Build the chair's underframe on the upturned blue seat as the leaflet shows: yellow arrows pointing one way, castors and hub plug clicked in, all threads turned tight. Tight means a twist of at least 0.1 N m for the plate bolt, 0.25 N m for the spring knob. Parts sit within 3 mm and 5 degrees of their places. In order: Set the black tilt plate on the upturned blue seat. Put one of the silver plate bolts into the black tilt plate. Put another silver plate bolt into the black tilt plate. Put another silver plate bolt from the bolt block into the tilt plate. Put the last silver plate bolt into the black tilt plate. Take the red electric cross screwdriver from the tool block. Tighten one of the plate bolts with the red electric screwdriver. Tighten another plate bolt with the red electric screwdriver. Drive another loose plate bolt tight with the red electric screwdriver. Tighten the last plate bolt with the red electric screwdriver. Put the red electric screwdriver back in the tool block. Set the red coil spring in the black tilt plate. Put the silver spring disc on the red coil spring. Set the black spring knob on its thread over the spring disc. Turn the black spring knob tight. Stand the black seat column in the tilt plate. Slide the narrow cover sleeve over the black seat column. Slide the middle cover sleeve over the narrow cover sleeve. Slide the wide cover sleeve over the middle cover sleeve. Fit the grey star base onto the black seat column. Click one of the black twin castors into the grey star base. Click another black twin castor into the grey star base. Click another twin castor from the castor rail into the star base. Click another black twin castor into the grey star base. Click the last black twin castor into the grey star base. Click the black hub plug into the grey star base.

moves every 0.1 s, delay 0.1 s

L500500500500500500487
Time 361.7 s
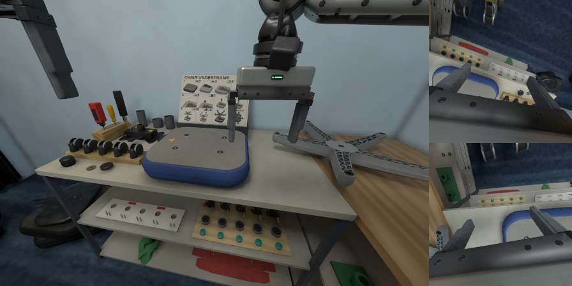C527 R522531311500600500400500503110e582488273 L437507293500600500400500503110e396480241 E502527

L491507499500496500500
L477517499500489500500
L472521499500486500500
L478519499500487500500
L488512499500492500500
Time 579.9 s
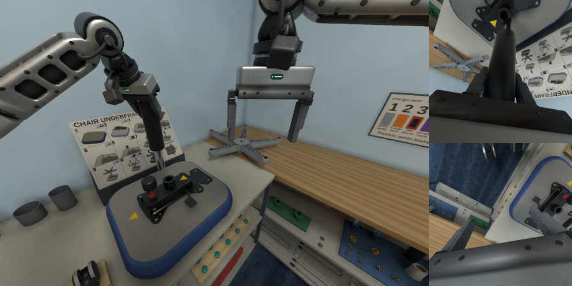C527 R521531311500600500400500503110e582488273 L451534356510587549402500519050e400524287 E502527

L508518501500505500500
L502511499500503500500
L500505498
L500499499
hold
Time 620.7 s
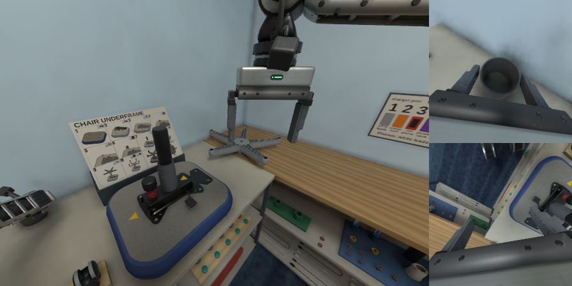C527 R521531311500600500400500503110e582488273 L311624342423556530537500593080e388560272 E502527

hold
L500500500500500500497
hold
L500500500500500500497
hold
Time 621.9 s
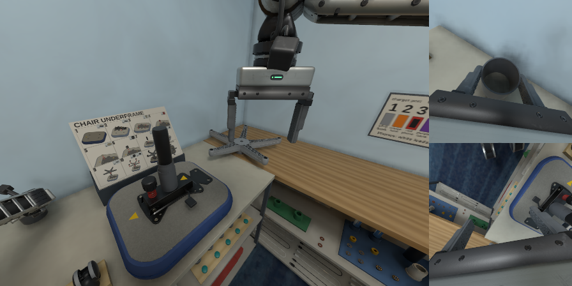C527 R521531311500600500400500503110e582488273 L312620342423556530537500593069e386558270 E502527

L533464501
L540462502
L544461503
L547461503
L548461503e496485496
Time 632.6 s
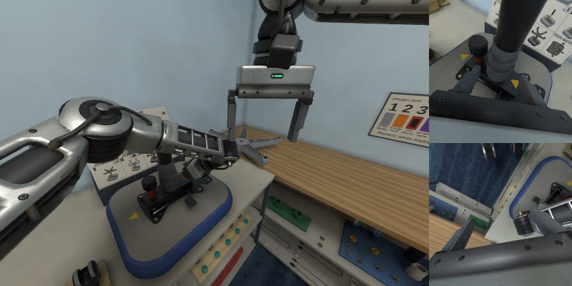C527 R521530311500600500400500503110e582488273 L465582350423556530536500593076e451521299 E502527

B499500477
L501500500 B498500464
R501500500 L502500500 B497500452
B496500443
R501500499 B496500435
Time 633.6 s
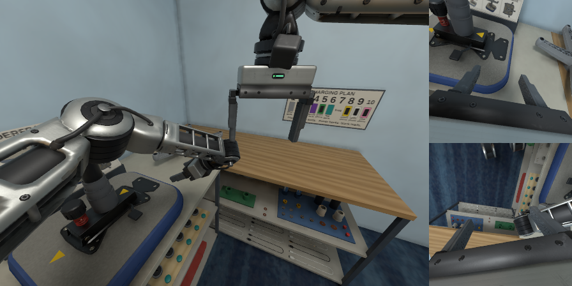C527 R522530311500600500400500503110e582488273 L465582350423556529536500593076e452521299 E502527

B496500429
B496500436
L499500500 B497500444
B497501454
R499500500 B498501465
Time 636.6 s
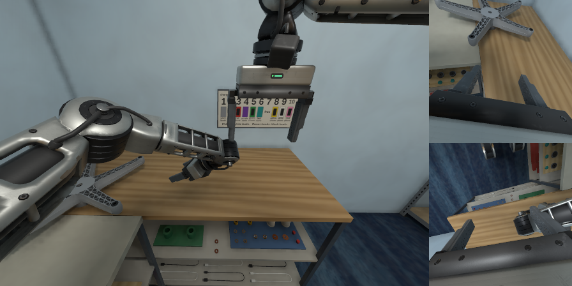C527 R521530311500600500400500503110e582488273 L465582350423556530536500593076e451521299 E502527

E506501
E528505
E560510
E594515
E619519
E629521
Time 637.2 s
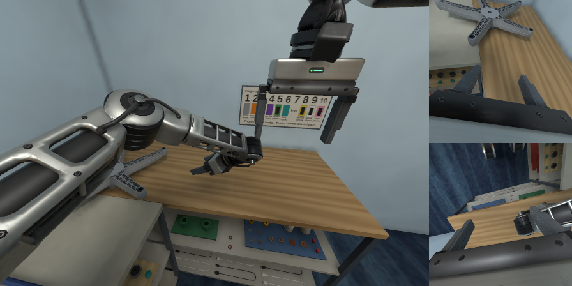C528 R534530307500600500402500518110e588488261 L483581353428556540549500587076e463520305 E510529

E623521
E600517
E565511
hold
hold
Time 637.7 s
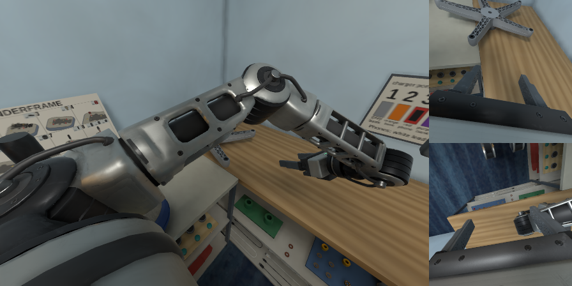C535 R577527268500600500432500574110e593485199 L565578336467556576592500540076e520517311 E547535

hold
hold
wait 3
L500501500
L502503499498501500500
L504506498495502499500
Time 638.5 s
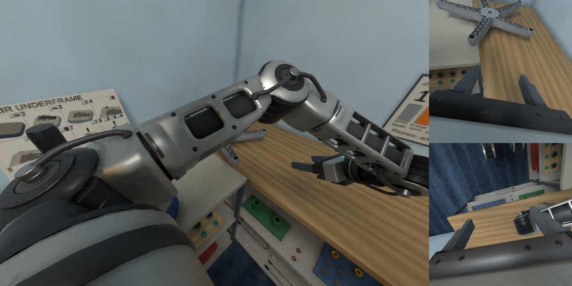C535 R579527265500600500436500577110e592485195 L570578333471557577594500535076e524517310 E550535

L505508497491503498500
L507511495488504498500
L510513494486506497500
L513515492484507496500
L516515490482508494500
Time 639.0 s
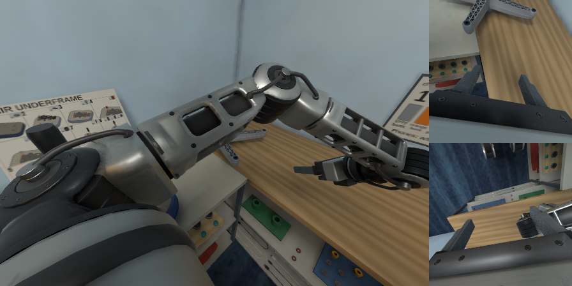C535 R579527265500600500436500577110e592485195 L574583331478570568596503529076e522518313 E550535

L519513488480510492500
L522510487478511490500e486508517
L526505487477512487500e486511518
L530499488478513484500e484511518
L532493489479514481500
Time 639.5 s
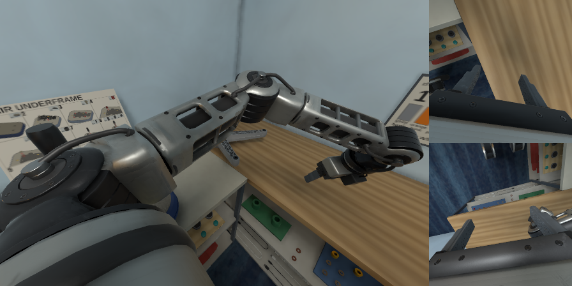C535 R579526265500600500436500577110e591485195 L585589324501592538599494511076e516522320 E550535

L532492489480516479500
L530493489482518479500
L526495489485519479500
L524495491488519478500e485519512
L523492496491518476500e486518510
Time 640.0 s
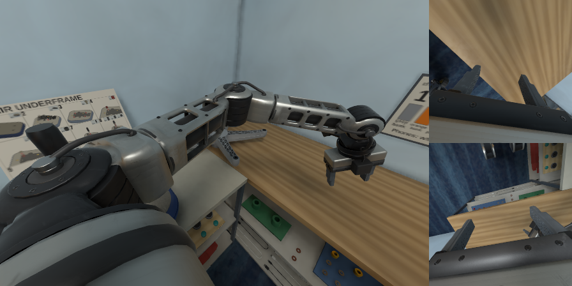C535 R579526265500600500436500577110e591484195 L601585319542591499590459489076e507530329 E550535

L523486504495514474500e484518509
L521482513498510471500e484520509
L518478522501507469500e480519509
L514476533505502468500e480520508
L508474544509496469500e478521507
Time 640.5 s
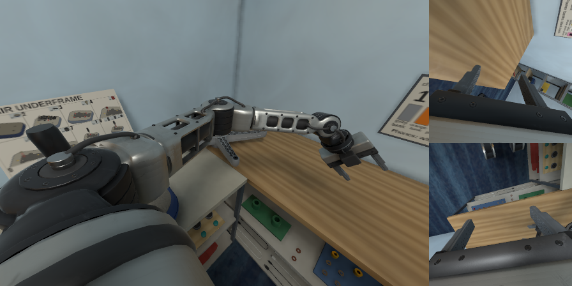C535 R579527265500600500436500577110e592485195 L613578323577560478555420474076e498540334 E550535

L501474555513491471500e478519506
L492476565516486473500e478517506
L482479575519480476500e476517505
L471483582521475481500e476518504
L459487586523471486500e474517502
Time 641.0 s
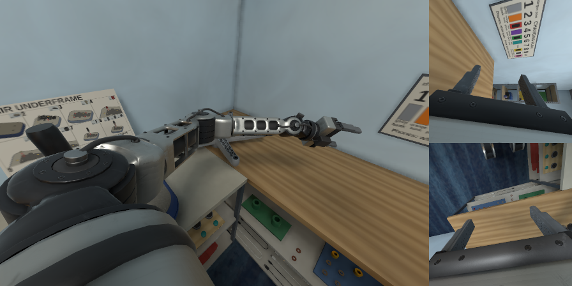C535 R579527265500600500436500577110e591485195 L611565354599516506517411458076e486550337 E550535

L447493588523467492500e474514502
L435498587523463497500e474512501
L424503584521461503500e474511500
L414508578519459509500e474510499
L406511570516458514500e475508498
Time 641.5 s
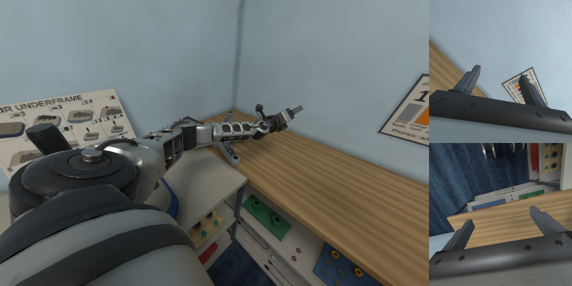C535 R579526265500600500436500577110e591484195 L585561396581491558535428440076e472557338 E550535

L403512559512459518500e477506498
L411509546507462520500e484503499
L429507533501466519500e495501500
L450505521494470518500e506498501
L465506512489475516500
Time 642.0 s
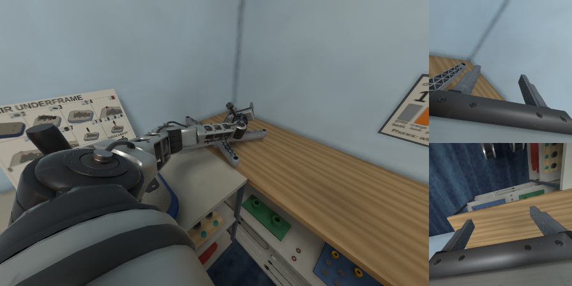C535 R579527265500600500436500577110e592485195 L533567429520491598590462478076e462559337 E550535

L474508506485479515500
L475510502482481515500
L476512498479484513500
L476514495477488508500
L480515493476491502500
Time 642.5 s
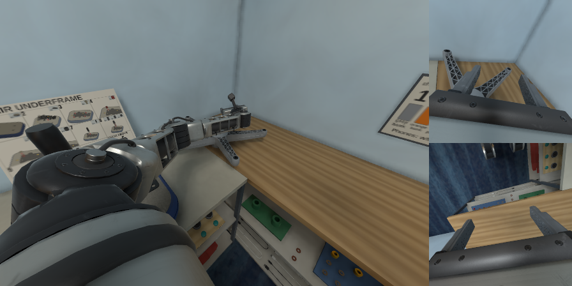C535 R579526265500600500436500577110e591484195 L516572432480520596597490522076e468556338 E550535

L486514491477494498500
L492513489478497496500
L495512488479499496500
L498511487481500496500
L500508487483501495500
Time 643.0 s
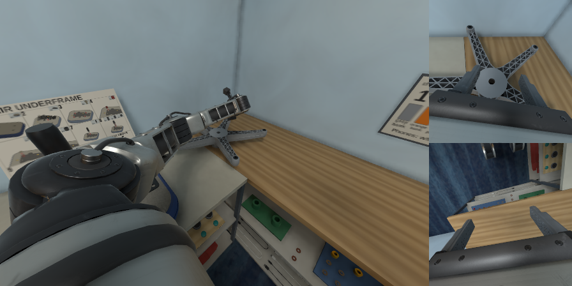C535 R579526265500600500436500577110e591484195 L509579427473558577594500533076e468553339 E550535

L502506488485502495500
L503504488487503496500
L504503489489504496500
L504502491491503496500
L503501492492502497500
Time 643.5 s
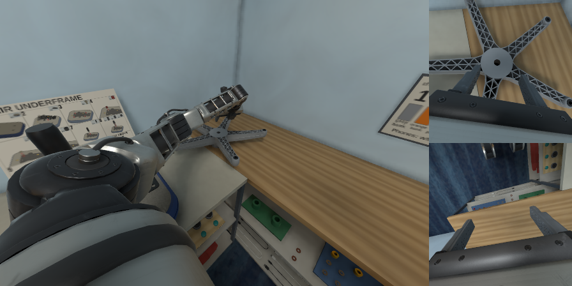C535 R579526265500600500436500577110e591484195 L510582421482578560596501528076e468551340 E550535

L503501494494502498500
L502500496496502499500
hold
hold
hold
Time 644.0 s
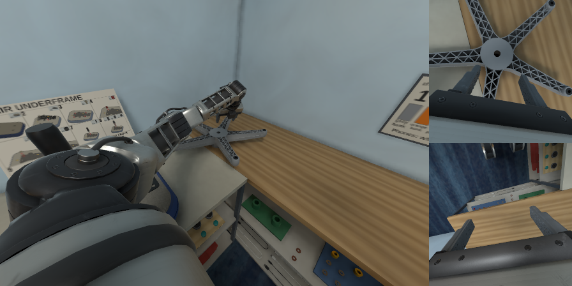C535 R579526265500600500436500577110e591484195 L512583418486584553597500525076e468550340 E550535

hold
hold
L499501500
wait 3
L497523502
L494545505500499500500
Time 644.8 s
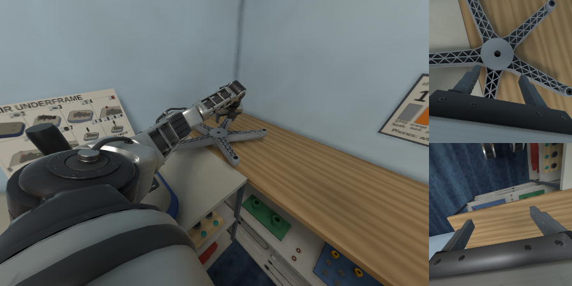C535 R579526265500600500436500577110e591484195 L511584418487584553597500525076e468551340 E550535

L494549505
L496536504
L498523502
L499513501500499500500
hold
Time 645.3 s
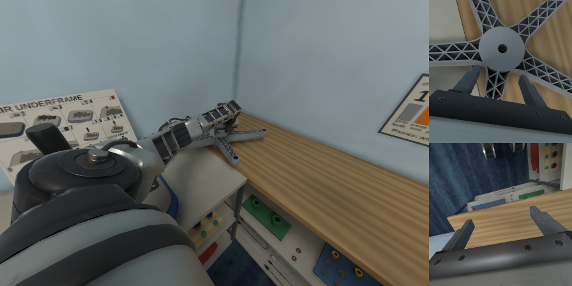C535 R579526265500600500436500577110e591484195 L509603420486584552597500526076e468557338 E550535

L500501500
hold
hold
L499511499
L498522498
L498530499500501500500
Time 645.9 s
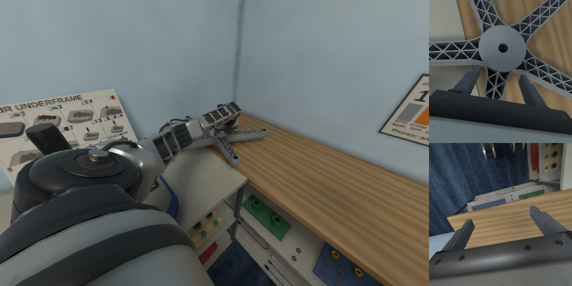C535 R579526265500600500436500577110e591484195 L509606420485584552596500527076e468558338 E550535

L500531500
L500528499
L500521500
L500511500
hold
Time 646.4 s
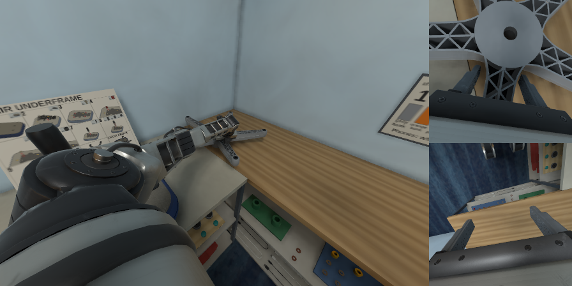C535 R579526265500600500436500577110e591484195 L508620420486584552597500526076e471563335 E550535

hold
L500500500
hold
L500503500
L501505501
L501506501
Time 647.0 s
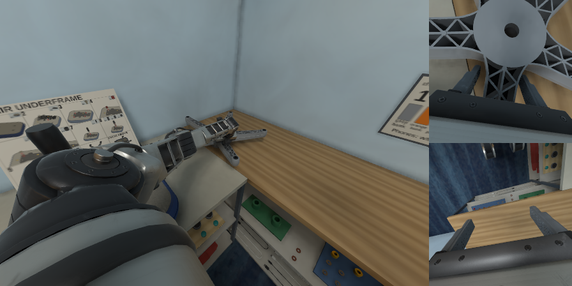C535 R579526265500600500436500577110e591484195 L508622420486584553597500526076e472563335 E550535

L502505501
L501505501500499500500
L500500500500500500500
L499500500
hold
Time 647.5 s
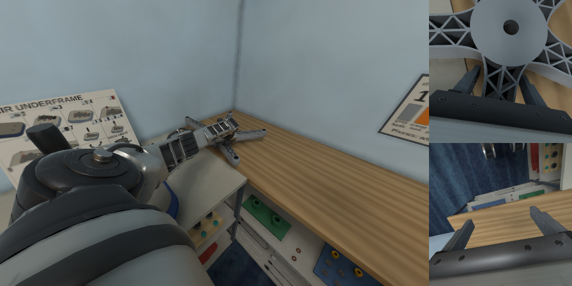C535 R579526265500600500436500577110e591484195 L509623420486584552597500526076e473563335 E550535

hold
hold
hold
L500500500500499500460
L500500500500499500460
L501500500500500500460
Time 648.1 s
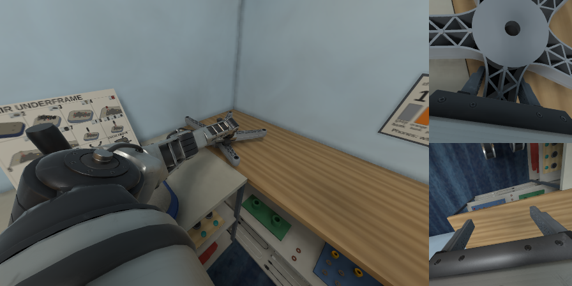C535 R579526265500600500436500577110e591484195 L508623420485584552596500527059e473564335 E550535

L501500500501500500490
L501500500501500500490
L500500500500500500490
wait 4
L501488500
L502475498501501500500
L511463491502507499500
L521456483505513500500
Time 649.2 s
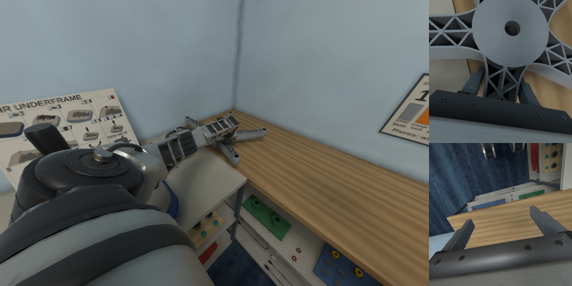C535 R579526265500600500436500577110e591484194 L508622418486586550596501526059e471562335 E550535

L531453472506518500500
L534456468505518500500
L535459466505517499500
L534462466505517499500
L535461466505517499500
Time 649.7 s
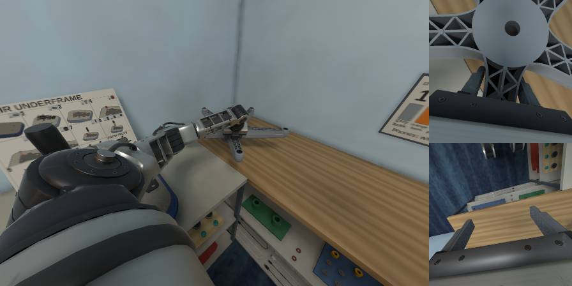C535 R579526265500600500436500577110e591484194 L521604405500586551600500500059e462560336 E550535

L536461466505516499500
L537461464505516498500
L536461464505516497500
L536461464505516497500
L536462464506515497500
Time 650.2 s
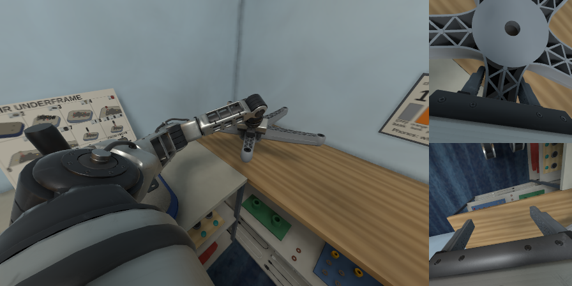C535 R579526265500600500436500577110e591484194 L541587384516587547594500467059e465558337 E550535

L537462463505516497500
L536463463504516496500
L535465463504515496500
L534466462504515497500
L534465461504515497500
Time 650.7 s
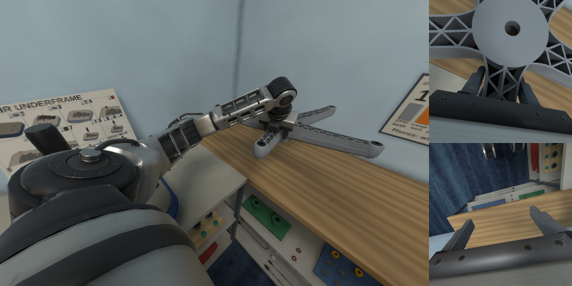C535 R579526265500600500436500577110e591484194 L560572364530586541581500441059e478554337 E550535

L535465462504515496500
L534466463504515495500
L534466462503515495500
L533466461503515496500
L533466462503515496500
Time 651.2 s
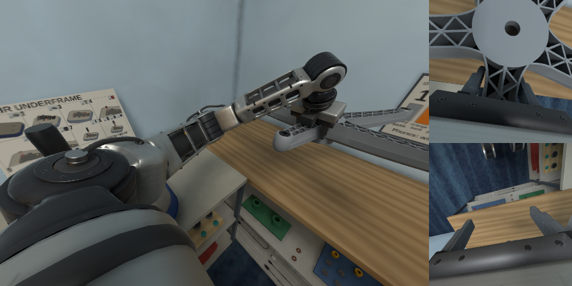C535 R579526265500600500436500577110e591484194 L578557344541586530560500420059e494547334 E550535

L529469466503514495500
L523473473502511494500
L512482486502505495500
L503490496
L499494501
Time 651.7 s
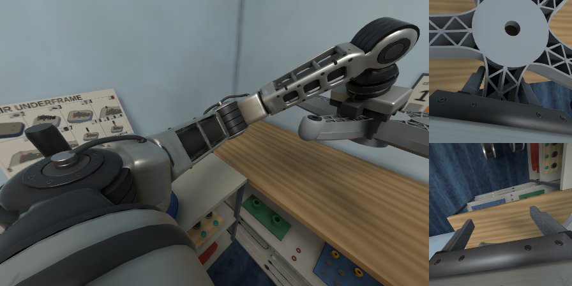C535 R579526265500600500436500577110e591484195 L591546328547586520541499409059e507539328 E550535

hold
L500494499503500495500
L500494499503501494500
R499497499 L499492500503500494500
R499492499e500492500 L499486500502500495500e499493501
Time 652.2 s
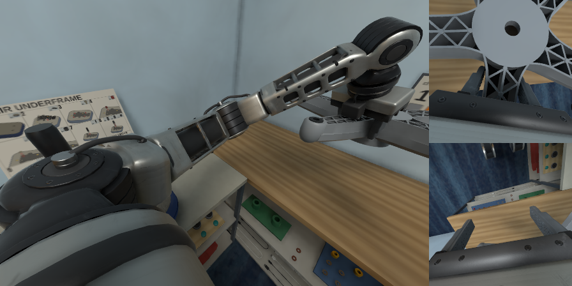C535 R579526265500600500436500577110e591484195 L592546328548585522541500409059e506539328 E550535

R499484499e500483500 L500478499e500484500
R499477499e500478500 L500471498e500477500
R499473499e499477501 L499467499503500494500e500475501
R499474499e499478501 L499468500e500475501
R498477499e499479500 L499471500e500477500
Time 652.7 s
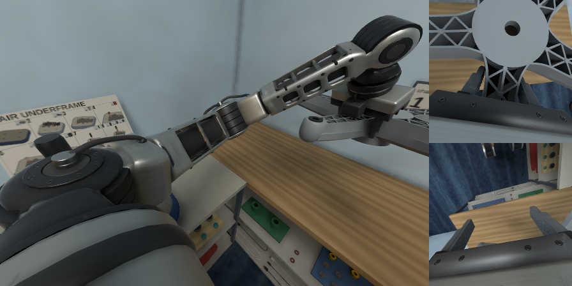C535 R579526265500600500436500577110e591483195 L592545328549585522541500409059e507538328 E550535

R499479499e500480500 L499475500e500478500
R499479499e500479500 L499475499e500478500
R499479499e501479500 L499475499e500478500
R499483499e502479499 L499478499e499480500
R499491499e501486499 L499485500
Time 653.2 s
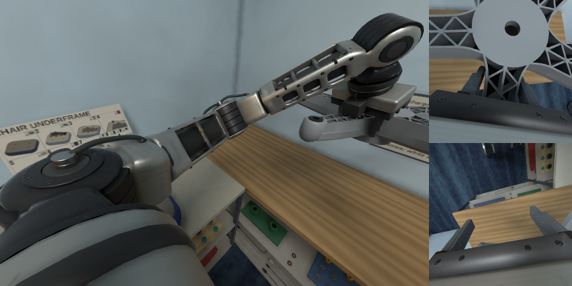C535 R579525265500600500436500577110e591484195 L592544328549584523542500409059e506539328 E550535

hold
R499499499
L500493499
hold
hold
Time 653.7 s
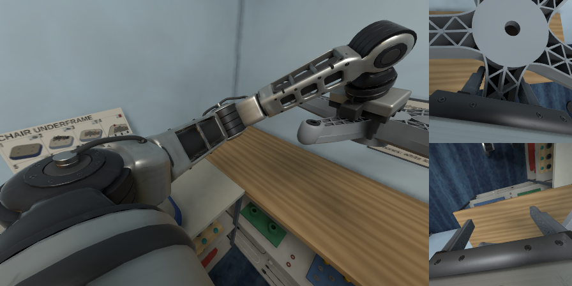C535 R579527265500600500436500577110e591484194 L592546328549584523542500409059e506540328 E550535

B497500501
B490500502
B480500504
B469500506
B460500508
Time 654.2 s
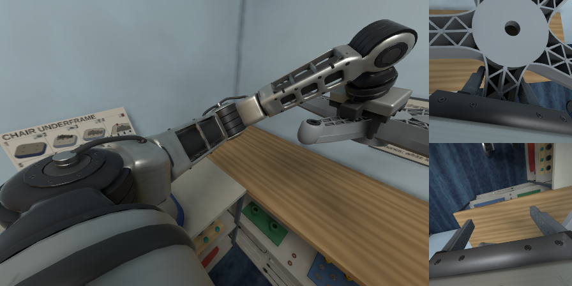C535 R579527265500600500436500577110e589484193 L592546328549584522542500409059e504540327 E550535

B452499510
B445499511
B439499512
B435500513
B433499514
